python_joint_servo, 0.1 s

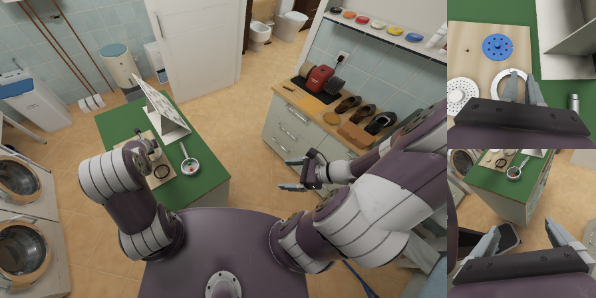R joints 44 5 24 133 55 51 17, 290 -214 292, 27 63 -73, 94 -34 5, 94. L joints 30 36 93 8 -163 -4 -18, 532 455 75, 55 30 -78, 47 -88 0, 20. Torso joints 862. Base. Camera 11 4 865, 55 3 -83, 6 -100 0
right.servo_j([0.769, 0.091, 0.426, 2.322, 0.954, 0.894, 0.290])
right.gripper.move(0.094)
left.servo_j([0.522, 0.628, 1.630, 0.144, -2.843, -0.063, -0.319])
left.gripper.move(0.020)
torso.move(0.862)
base.move(0.000, 0.000, 0.000)

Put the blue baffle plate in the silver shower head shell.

right.servo_j([0.768, 0.113, 0.385, 2.345, 0.958, 0.891, 0.286])
left.servo_j([0.598, 0.808, 1.464, 0.042, -2.504, -0.174, -0.752])
left.gripper.move(0.023)
torso.move(0.860)
